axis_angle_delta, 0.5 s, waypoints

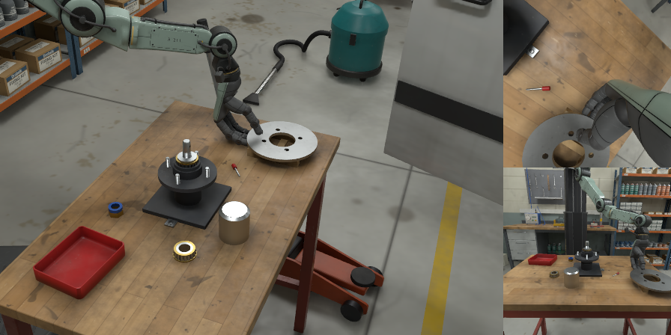R 787 48 36, 70 -31 -64, -59 26 -77, 29, tips 20 31 148, 27 81 150, 5 76 148, -16 81 145. Base. Camera 681 -1312 898, 7 81 -58, 100 -6 4

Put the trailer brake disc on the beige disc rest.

position: -3.5 1.4 2.0; rotation: -0.41 -0.91 0.04 0.7; gripper: 2.9; thumb: 0.0 0.2 0.0; index: 0.0 -0.3 0.0; middle: 0.0 0.8 0.3; ring: 0.1 -0.1 0.0
base: 0.0 0.0 0.0
